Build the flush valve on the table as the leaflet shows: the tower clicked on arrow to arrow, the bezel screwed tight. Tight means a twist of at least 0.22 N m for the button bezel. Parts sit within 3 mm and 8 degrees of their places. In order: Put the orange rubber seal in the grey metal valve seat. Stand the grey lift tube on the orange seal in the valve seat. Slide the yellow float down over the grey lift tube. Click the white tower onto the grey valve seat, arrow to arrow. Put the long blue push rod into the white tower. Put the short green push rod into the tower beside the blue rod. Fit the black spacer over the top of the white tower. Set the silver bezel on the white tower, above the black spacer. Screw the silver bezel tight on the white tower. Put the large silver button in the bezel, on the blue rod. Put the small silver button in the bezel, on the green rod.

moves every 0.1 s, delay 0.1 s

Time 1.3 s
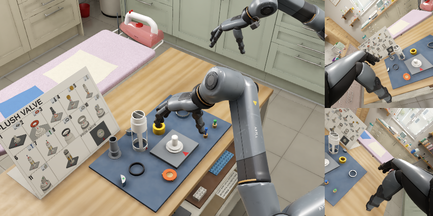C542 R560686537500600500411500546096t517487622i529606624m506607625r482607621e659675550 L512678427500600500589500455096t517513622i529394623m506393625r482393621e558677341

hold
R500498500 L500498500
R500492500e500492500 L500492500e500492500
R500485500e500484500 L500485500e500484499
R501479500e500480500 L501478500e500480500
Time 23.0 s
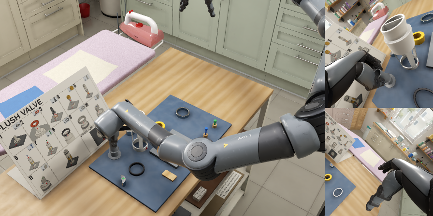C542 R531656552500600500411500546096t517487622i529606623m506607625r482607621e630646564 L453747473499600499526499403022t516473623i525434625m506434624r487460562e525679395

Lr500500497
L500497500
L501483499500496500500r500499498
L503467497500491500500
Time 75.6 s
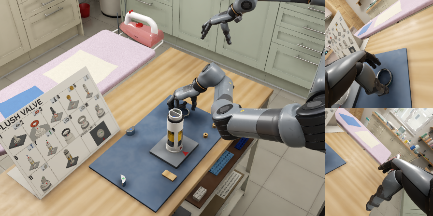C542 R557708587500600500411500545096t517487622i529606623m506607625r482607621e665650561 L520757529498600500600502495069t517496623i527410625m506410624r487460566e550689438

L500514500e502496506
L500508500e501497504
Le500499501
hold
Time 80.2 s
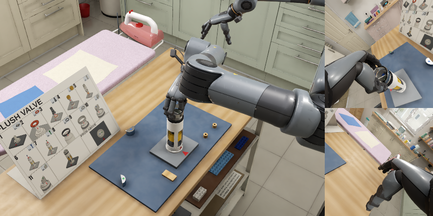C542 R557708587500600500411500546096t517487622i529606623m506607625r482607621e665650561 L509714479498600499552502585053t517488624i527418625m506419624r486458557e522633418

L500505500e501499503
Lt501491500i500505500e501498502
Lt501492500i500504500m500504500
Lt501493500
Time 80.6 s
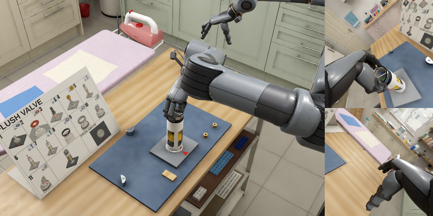C542 R557708587500600500411500545096t517487622i529606623m506607625r482607621e665650561 L509716479498600499552501585053t516488624i527418625m506418624r486458557e522632419

L500500500500503500500t501491499i500505500m500505499
L500500500500516500500t502490499i500506500m500506499
L499500499500530500500
L499500499500542500500
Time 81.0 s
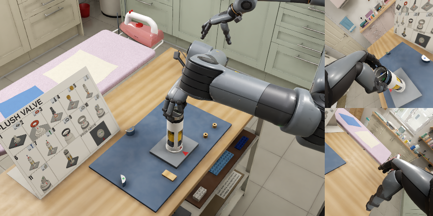C542 R557708587500600500411500545096t517487622i529606623m506607625r482607621e665650561 L509716479499600499565501576053t517487624i527418625m506418625r486458557e522631417

L499500499500548500500t501489499e497486471
L499500500500551500500
L500500500501551500500e498490459
L500500500501551499500
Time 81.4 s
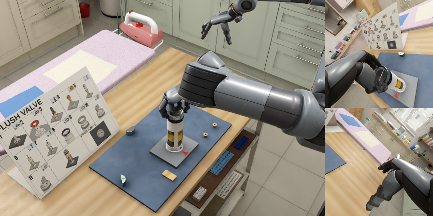C542 R557708587500600500411500545096t517487622i529606623m506607625r482607621e665650561 L510716479499600499599501513053t517488624i527418625m506419625r486458557e521626405

L500500500500551499500e502494455
L500500500500551500500e505495459
L500500500501551500500
L500500500501552499500e508492473
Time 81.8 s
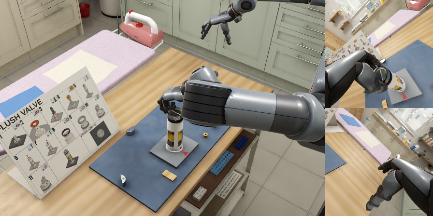C542 R557708587500600500411500545096t517487622i529606623m506607625r482607621e665650561 L510716479499600499580500440053t517488624i527418625m506419625r486458557e521623387

L500501500500551499500
L501501500500545499500e508472511
L501500501501537499500
L500500501501521500500
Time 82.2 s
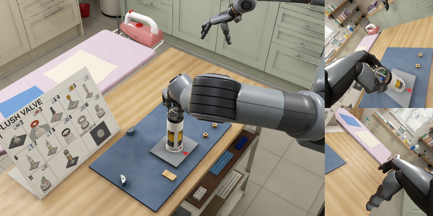C542 R557708587500600501411500545096t517487622i529606623m506607625r482607621e665650561 L510716478500600499521499402053t517487624i527418625m506419625r486458557e525616383

L500499500500507500500
hold
hold
Lt500492499i500504499m500504499
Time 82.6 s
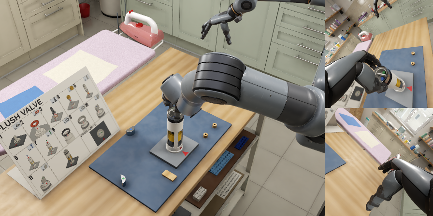C542 R557708587500600500411500546096t517487622i529606623m506607625r482607621e665650561 L510716478500600499509499400053t517488624i527418625m506419625r486458557e527609389

Lt500497500i500501500m500501500
Lt500501500i500499500m500499500
L501500500500497500500t500501500i500499500m500499500
L501501500500484500500t500502500i500498500m500498500e492524477
L501501500500470500500t500502500i500497500m500497500
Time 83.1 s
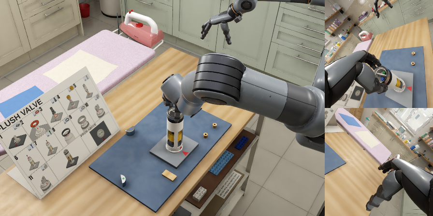C542 R557708587500600500411500546096t517487622i529606623m506607625r482607621e665650561 L510716478500600499511499401056t517490624i527417625m506418625r486458557e526610388

L499499499500458500500t500503500i500497500m500496500
L498499499500451501500e492523499
L500499501500449501500r500501504
L501499503500449501500r500502506
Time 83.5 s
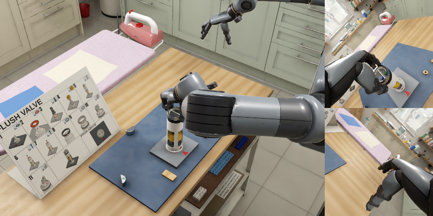C542 R557708587500600501411500545096t517487622i529606623m506607625r482607621e665650561 L510716478501600499564499423062t517493624i527414625m506414625r486458557e522624380

L501500502499449500500r500502507e494504540
L500501500499448500500r500501505
L500501500499449501500r500500504e499504547
L501501500499449500500
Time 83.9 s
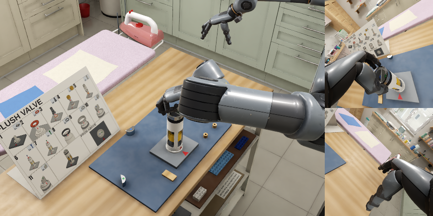C542 R557708587500600500411500546096t517487622i529606623m506607625r482607621e665650561 L510716479500600500599500490063t517493624i527414625m506413625r487460564e520627395

L500499500499449500500
L501500500499449500500t500497500i500503500m500503500e504512536
L501501501499455500500t500495500i500505500m500505500
L501500501499463500500t500495500m500505500
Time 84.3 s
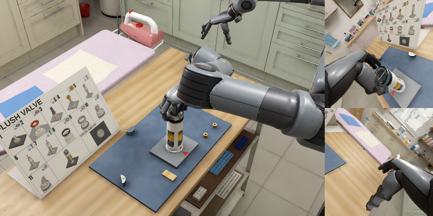C542 R557708587500600500411500546096t517487622i529606623m506607625r482607621e665650561 L509716479499600501579500562062t517493624i527414625m506414625r487460566e520631411

L500500500499478499500t500499500i500501500m500501500
L500500499499496499500t501496500i500502500m500501500r500500499
L501500499500515500500t501491500i500504500m500504499r500500497
L501500499500530500500t501489500i500504500e498489486
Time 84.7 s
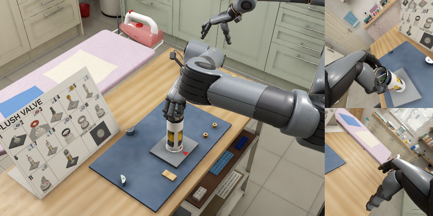C542 R557708587500600500411500545096t517487622i529606623m506607625r482607621e665650561 L509716479499600499553501585056t517490624i527417625m506417625r487460566e521635417

L500500499500542500500t500491499m500504499r500500497
L500500499500549500500t499489499i500506499m500506499r500500497
L500500499501551500500r500500497e497487463
L499500499501552500500r500500497
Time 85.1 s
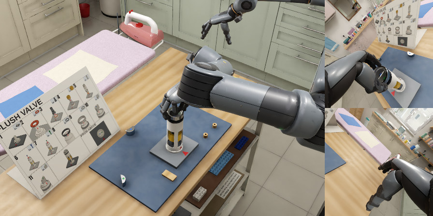C542 R557708587500600500411500546096t517487622i529606623m506607625r482607621e665650561 L510716479499600499591501542053t517488624i527418625m506418624r487459562e520630408

L500500499500552500500e501490457
L500500499500552500500i500505500r500499497
L500500499501552500500e506494457
L500500498501552500500
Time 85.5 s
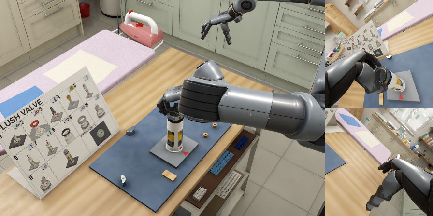C542 R557708587500600500411500545096t517487622i529606623m506607625r482607621e665650561 L510716479500600499594500466053t517488624i527419624m506418624r487459559e520626390

L500500498500552500500r500499499
L500501499500551499500e508482490
L500501499500546499500
L500500499501538499500
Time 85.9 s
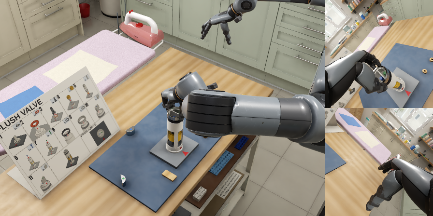C542 R557708587500600500411500545096t517487622i529606623m506607625r482607621e665650561 L510717478500600498544498410053t516488624i527418625m506418624r487458557e523621380

L499500499501522500500
L498499500
L499499500500501500500
hold
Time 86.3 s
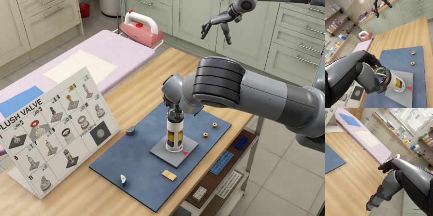C542 R557708588500600500411500545096t517487622i529606623m506607625r482607621e665650561 L510717478500600499509499400053t516488624i527419625m506418624r486458557e526610388

hold
L499500500t501492500i500504500m500504500
Lt500497500i500501500m500501500
Lt500501500i500499500m500499500e498503496
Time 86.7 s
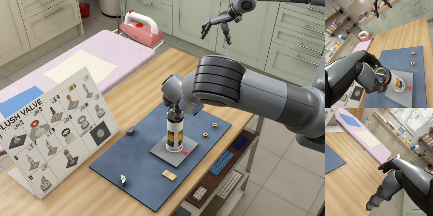C542 R557708587500600500411500545096t517487622i529606623m506607625r482607621e665650561 L510717478500600499509499400053t516488624i527418625m506418624r486458557e526610389

L500500500500497500500i500499500m500499500
L501501500500484499500t500501500i500498500m500498500e492529473
L501501500500470500500t500502500i500497500m500497500
L499500499500458501500t500503500i500496500m500496500
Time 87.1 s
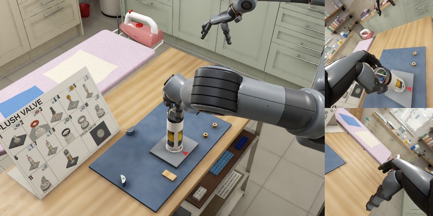C542 R557708587500600500411500545096t517487622i529606623m506607625r482607621e665650561 L510717478501600498519498402057t516490624i527417625m506416625r486458557e524616383

L499499499501452501500t500503500m500498500r500501503e493524500
L500499501501449501500r500501505
L501499503500448500500r500501505
L501501502499449500500r500501505e492507540
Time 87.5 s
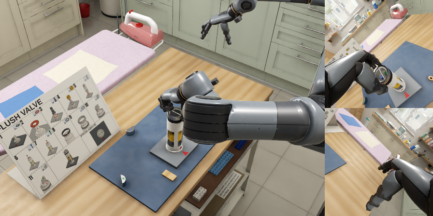C542 R557708587500600501411500545096t517487622i529606623m506607625r482607621e665650561 L510716478500600500577500437063t516493624i527413625m506413625r487459560e521628381

L500501500499449500500r500501505
L500501500499449500500t501500500e498506548
L501501500499449500500
L501500500498449500500e504504545
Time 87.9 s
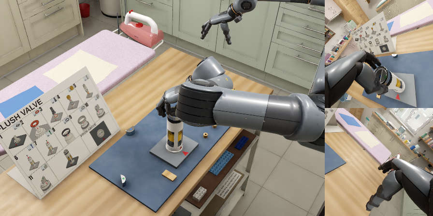C542 R557708587500600500411500546096t517487622i529606623m506607625r482607621e665650561 L509716479500600501600500509063t516493624i527413625m506413625r487460566e519632398

L502501500498450500500t500498500i500503500m500503500
L502500501499455500500t500496500i500505500m500505500
L501500500499463500500t500496500m500505500e505505523
L500500500499478500500t500496500i500504500m500504500e506494518
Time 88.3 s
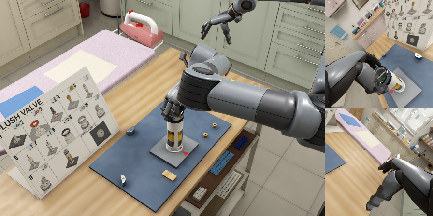C542 R557708588500600500411500546096t517487622i529606623m506607625r482607621e665650561 L509716479499600500568501573059t517491624i527416625m506416625r487460566e520636413

L500500500499495500500t500500499i500501500m500501500
L501500500500515500500t500496500i500502500m500502500e500491495
L501500500500531500500t501492500i500503500m500504499r500500497
L500500499500542499500t500490500i500505500m500505499
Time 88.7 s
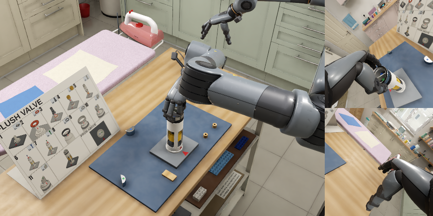C542 R557708587500600500411500545096t517487622i529606623m506607625r482607621e665650561 L509716479498600499560502580055t517490623i527418625m506418625r487460566e521633417

L500500499500548499500r500500497
L500500499501551500500t500490499i500507499m500507499r500500497
L500500499501552500500r500500497
L500500499501552500500m500506499r500500497e501492456
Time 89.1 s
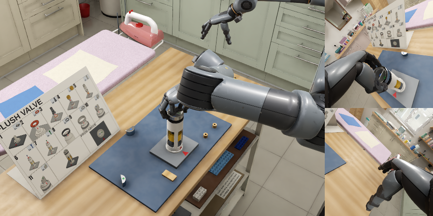C542 R557708587500600500411500545096t517487622i529606623m506607625r482607621e665650561 L510716479499600499597501523053t517488624i527419625m506419624r487460562e520629404

L500500499500551500500
L501500499500551500500t500489499i500505500r500499497e505494457
L500500499501551499500
L500500499501552499500e508491473
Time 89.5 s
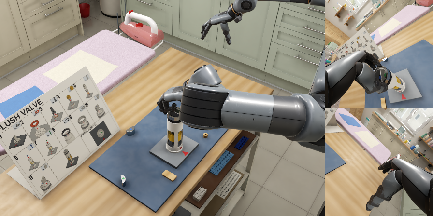C542 R557708587500600500411500545096t517487622i529606623m506607625r482607621e665650561 L510717479499600499586500449052t517488624i527419624m506419624r487459559e520626386

L500500499501551499500r500499499
L500501499500546499500
L500501499500537499500
L499499500501521500500
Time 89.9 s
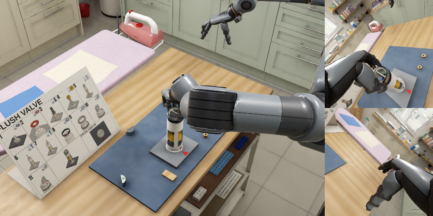C542 R557708587500600500411500545096t517487622i529606623m506607625r482607621e665650561 L510717478500600498528499404052t516488623i527419625m506418624r487458557e524619381

hold
L499499499500501500500
hold
hold
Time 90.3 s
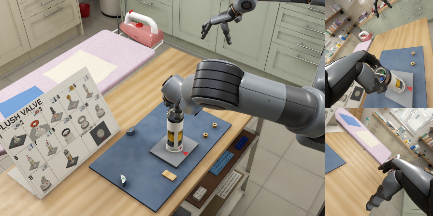C542 R557708587500600500411500545096t517487622i529606623m506607625r482607621e665650561 L510717478500600499509499400053t516488623i527419625m506419624r487458557e526611387

Lt501492500i500504500m500505500r500499499
L500500500500499500500t500497500i500501500m500502500r500499500
Lt500501500i500499500m500499500r500501500
L500500499500497500500t500501500m500498500r500501501
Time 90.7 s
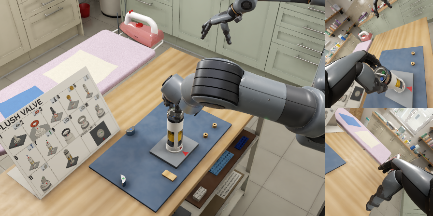C542 R557708587500600500411500546096t517487622i529606623m506607625r482607621e665650561 L510717478500600499509499400053t517489624i527419625m506419625r486457557e526611387

L501501500499484500500t500502500i500498500m500498500e493526478
L501501500499469500500t500502500i500497500m500498500
L499499499500457500500t500504500i500496500m500496500e492536481
L498498499501450500500m500497500r500500502
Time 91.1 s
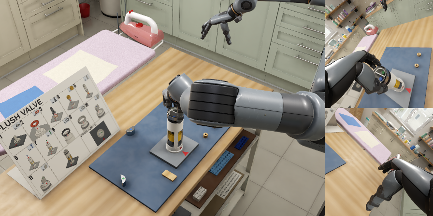C542 R557708587500600500411500545096t517487622i529606623m506607625r482607621e665650561 L511717479500600498532498405058t516491624i527417625m506416625r487458557e523621380

L500499501501448501500t500502500r500501503e492514519
L501500502500448501500r500501505
L501501502499447500500r500501505e493505543
L501501501499447500500r500501505
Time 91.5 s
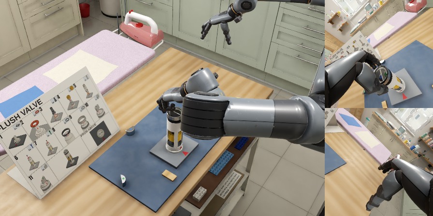C542 R557708587500600501411500545096t517487622i529606623m506607625r482607621e665650561 L510716479500600500589500454064t516494624i527414625m506413625r487459561e520629385

L500500500499447500500r500500504e498507547
L500501499498449500500t500497500i500503500m500503500
L501500500498454500500t500495500i500505500m500505500
L502501500499462500500m500505500
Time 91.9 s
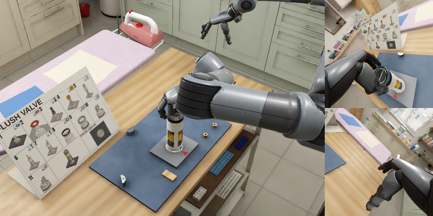C542 R557708587500600501411500546096t517487622i529606623m506607625r482607621e665650561 L509716479499600501595500531063t516493624i527414625m506414625r487460566e519633404

L501501500499478500500t500495500i500504500m500504500e503503518
L500500499499495500500t501498500i500501500m500501500
L501500499500515500500t501494500i500503500m500502499r500500499
L501500499500531500500t502490500i500505500m500504499r500500497
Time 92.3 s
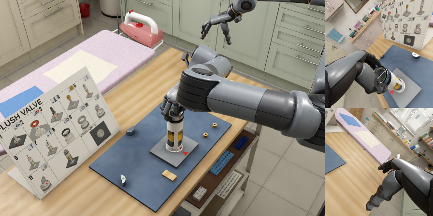C542 R557708587500600500411500546096t517487622i529606623m506607625r482607621e665650561 L509716479499600500578501562055t516490624i527418625m506418625r487459566e520635411

L500500499500543500500t500490499m500504499
L500500499500550500500t500490499i499507499m500506499r500500497e499488462
L500500499500553500500r500500497
L500500500500553499500e504490456
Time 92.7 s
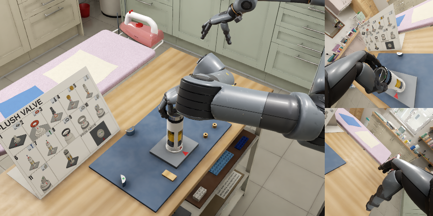C542 R557708587500600500411500545096t517487622i529606623m506607625r482607621e665650561 L510717479499600499600501508053t517488624i527418625m506419624r487459563e519631399

L500500499500553499500t500489499r500500497
L501500499501553500500e508493460
L500500499501553500500r500499497
L500500499500552499500
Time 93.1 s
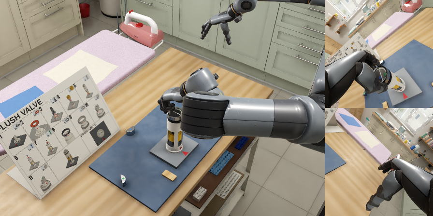C542 R557708587500600500411500545096t517487622i529606623m506607625r482607621e665650561 L510717479500600499576499435053t517488624i527419624m506419624r487459560e521628382

L501500499500547499500e508470507
L501500500501539499500t499490499r500499498
L499499500501523499500
hold
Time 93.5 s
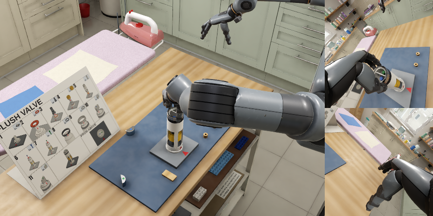C542 R557708587500600500411500545096t517487622i529606623m506607625r482607621e665650561 L510717478500600498516499401053t516488623i527418624m506419624r487458557e524616384

hold
hold
hold
hold
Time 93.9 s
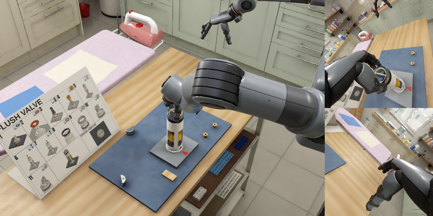C542 R557708587500600500411500545096t517487622i529606623m506607625r482607621e665650561 L510717478500600499509499400053t516488623i527419624m506419624r486457556e526611388

Lt501494500i500503500m500503500
Lt500499500i500501500m500501500
Lt500501500i500499500m500499500
L500500499500497500500t500501500i500498500m500498500
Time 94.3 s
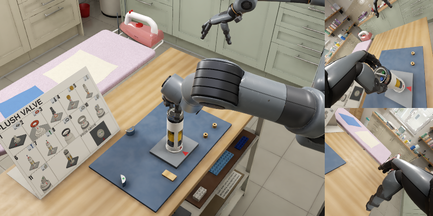C542 R557708587500600500411500546096t517487622i529606623m506607625r482607621e665650561 L510717478500600499509499400054t516489623i527418624m506419625r486458556e526611388

L501501499500484500500t500502500i500498500m500498500e492530473
L501500499500469500500t500502500i500497500m500497500
L499499499500457501500t500504500i500496500m500496500
L499499500500450501500t500503500e492525502
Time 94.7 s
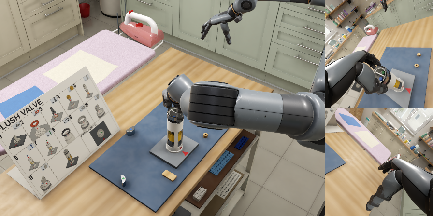C542 R557708587500600500411500545096t517487622i529606623m506607625r482607621e665650561 L510717478501600498532498405059t516491623i527416624m506416625r486457556e523622379

L500499502500448501500i500499500r500501504
L501500503500447500500t501500500r500502506e491508532
L501501502500447500500r500502508
L501501500499448501500e495506546
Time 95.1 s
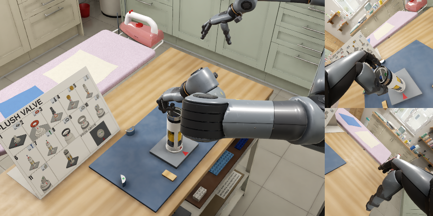C542 R557708587500600500411500545096t517487622i529606623m506607625r482607621e665650561 L510716479500600500589500455064t516494623i527413624m506413625r487459560e520630385

L501501499499448500500r500500504
L501500500499448500500t500497500i500504500m500503500e501509546
L501501500498453500500t500495500i499506500m500505500r500500502
L501500501498462500500t500495500m500505500r500500501
